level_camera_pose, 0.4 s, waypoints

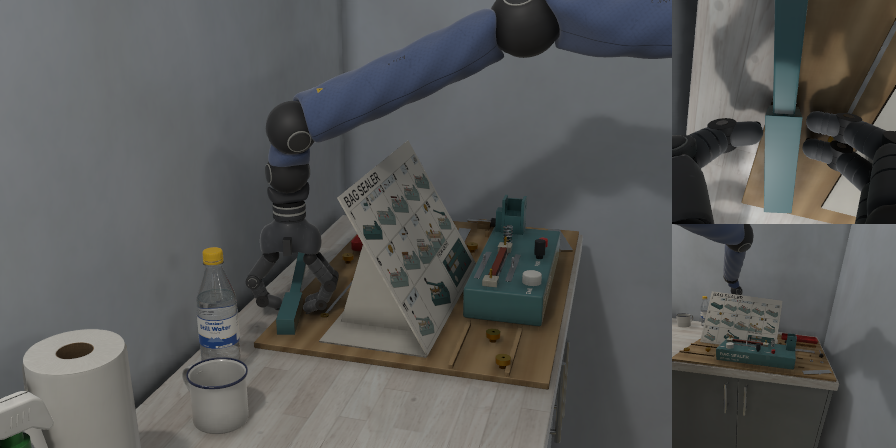R -96 636 1402, 0 100 0, 100 0 -8, 41, tips 0 -33 158, 15 31 160, -15 31 160. Base. Camera 657, -1 32 95, 100 3 0
R476659601500600500600500492041t500500500i500500500m500500500 B500500500

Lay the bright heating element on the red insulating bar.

R476655601500600500600500492039t500503500i500498500m500498500
